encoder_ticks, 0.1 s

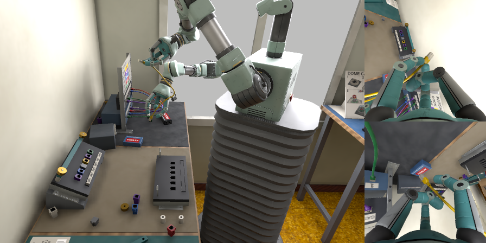R joints 71 12 -74 91 99 -77 -32, 505 138 133, 6 61 -79, -63 64 44, 40, tips 0 27 106, 25 14 147, -24 14 147. L joints 143 7 -131 113 149 -136 11, 468 232 417, 33 86 -39, 23 33 91, 15, tips 0 -27 100, 10 -5 147, -7 -3 146. Torso joints 413. Base. Camera -144 1034 697, 42 -77 -48, -87 -50 5
2852,2179,1212,3086,3171,1174,1684,40,0,27,106,25,14,147,-24,14,147,3672,2128,554,3337,3738,504,2177,15,0,-27,100,10,-5,147,-7,-3,146,413,0,0,2048

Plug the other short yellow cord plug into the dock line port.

2845,2170,1208,3075,3159,1179,1680,40,0,27,102,24,14,147,-24,14,147,3672,2128,554,3338,3738,504,2177,17,0,-27,100,-9,-3,137,12,-2,136,414,0,0,2048
